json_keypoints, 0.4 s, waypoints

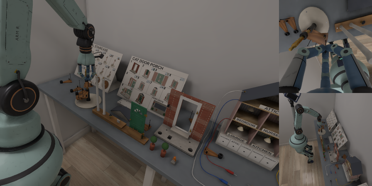R 347 94 1009, 0 2 -100, -71 -71 -2, 0, tips 0 -8 145, 7 4 146, -7 4 146. Base. Camera -152 -559 1418, 73 44 -52, 57 -82 10
{"arm": {"points": [346.8, 91.1, 1128.5, 354.0, 100.8, 1008.7, 339.8, 86.6, 1008.4], "thumb": [0.0, -7.9, 145.3], "index": [7.4, 4.2, 146.1], "middle": [-6.7, 3.8, 146.0]}, "base": [0.0, 0.0, 0.000]}

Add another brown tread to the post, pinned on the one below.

{"arm": {"points": [346.6, 90.1, 1092.8, 354.1, 99.8, 973.0, 340.0, 85.7, 972.6], "thumb": [0.0, -0.2, 141.0], "index": [-2.3, -0.5, 140.9], "middle": [3.4, -2.6, 140.2]}, "base": [0.0, 0.1, 0.000]}
